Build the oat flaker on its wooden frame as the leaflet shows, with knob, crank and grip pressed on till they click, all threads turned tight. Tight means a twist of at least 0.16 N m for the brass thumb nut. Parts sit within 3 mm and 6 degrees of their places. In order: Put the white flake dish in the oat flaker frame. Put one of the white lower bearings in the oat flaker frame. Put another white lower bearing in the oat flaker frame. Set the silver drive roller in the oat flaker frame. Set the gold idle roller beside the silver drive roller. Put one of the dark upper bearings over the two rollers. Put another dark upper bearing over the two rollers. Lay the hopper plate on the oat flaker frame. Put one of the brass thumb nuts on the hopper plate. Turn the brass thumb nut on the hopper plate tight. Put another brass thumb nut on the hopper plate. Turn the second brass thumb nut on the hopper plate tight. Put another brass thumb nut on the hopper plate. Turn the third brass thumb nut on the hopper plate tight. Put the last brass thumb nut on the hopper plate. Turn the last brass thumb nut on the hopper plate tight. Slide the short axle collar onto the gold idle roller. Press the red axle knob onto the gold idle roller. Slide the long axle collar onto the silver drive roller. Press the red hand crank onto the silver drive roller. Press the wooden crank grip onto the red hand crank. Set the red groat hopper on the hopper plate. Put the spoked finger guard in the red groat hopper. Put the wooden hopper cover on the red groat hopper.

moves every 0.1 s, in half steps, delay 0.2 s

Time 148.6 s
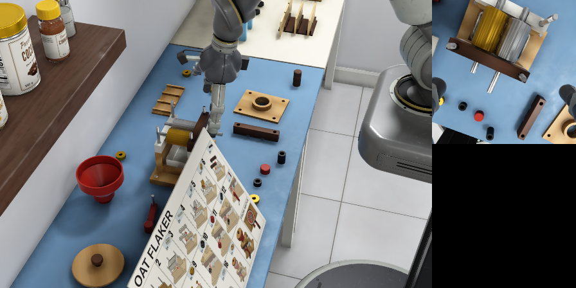C543 R496733538483599498481499598141t500416676i530623659m500580678r470625657e555587501

R557546549496444498500
R557546549494444499500
R558546550494442502500
R558546550494440506500
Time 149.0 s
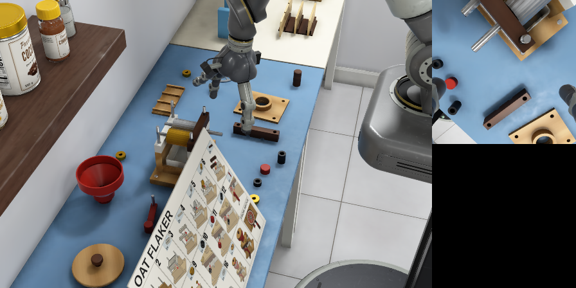C543 R509743548488599489441502581141t500416676i530623659m500580678r470625657e553591520

R563548550495440508500
R562550548496442509500
R543546534496452509500
R524536518497464507500
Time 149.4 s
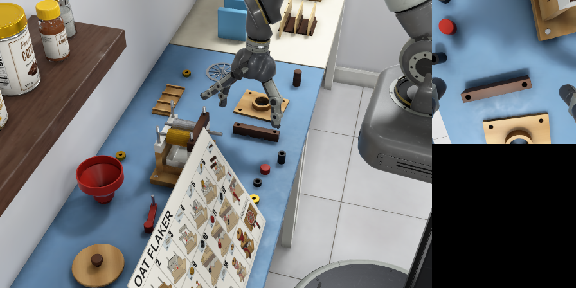C543 R522754559490598480411501546141t500416676i530623659m500580678r470625657e557597541

R509520506499480503500
hold
R500500500
hold
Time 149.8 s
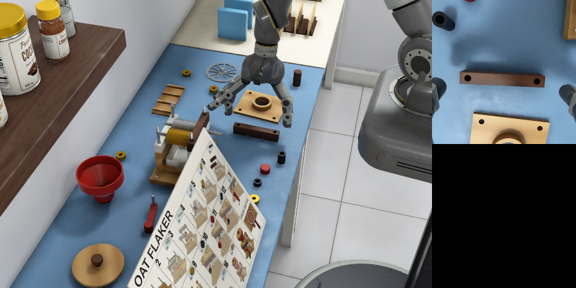C543 R525759561491597477405498530141t500416676i530623659m500580678r470625657e558601548

R500502500
R501516497
R498532494
R498538494500502500500
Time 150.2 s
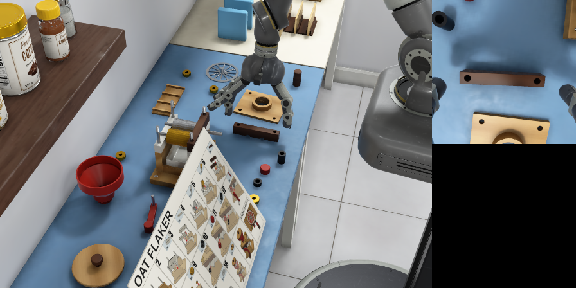C543 R525760561491597477405498530141t500416676i530623659m500580678r470625657e557602549

R498532497
R498524497
R501520497
R501512497
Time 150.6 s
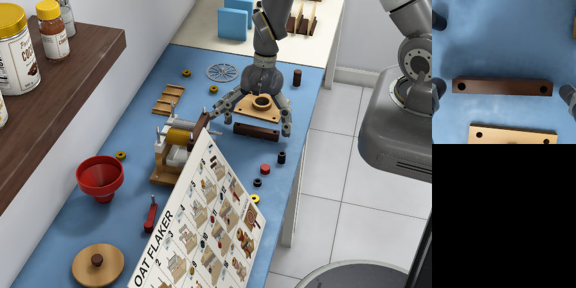C543 R525767560491597477405498531141t500416676i530623659m500580678r470625657e555607553

hold
hold
Rt500504500i500502498m500497500
Rt500506500m500495500
hold
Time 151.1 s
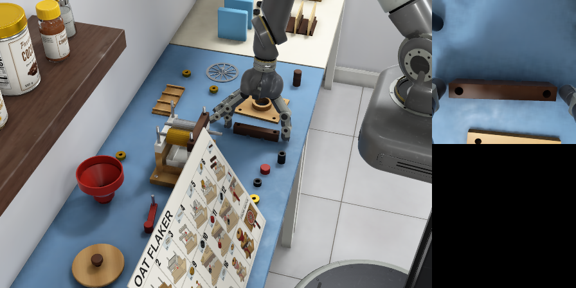C543 R525769560491597478405498531139t500417676i530623659m500580678r470625657e555608554

Rm500496500
Rt500502500m500496500
Rt500502500m500496500
Rt500503500m500496500
Rt500500499m500500499
Rt500506501i500501499m500489501r500498502
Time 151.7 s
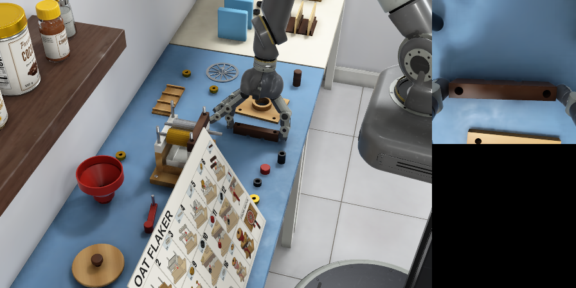C543 R525769560491597478405498531126t500423676i530622660m500572678r470625657e555608554

Rt500514502i500498502m500476502r500493506
Rt500521503i500494505m500466501
R500502500t500521503i500492506m500468501r500492506
Rt500524502i500492506m500467500r500492506
Ri500493505r500492506
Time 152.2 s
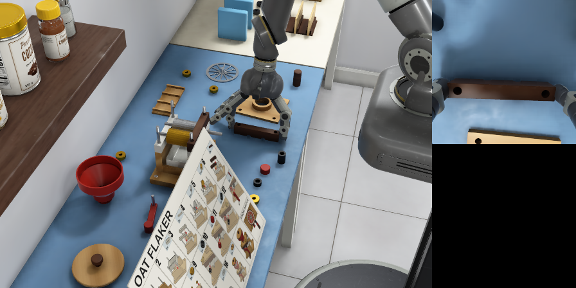C543 R525769560491597477405498531122t500424676i530616664m500569678r470617663e555609554

Ri500493505r500492505
Ri500494504r500492505
Rr500492505
Ri500499500r500492505
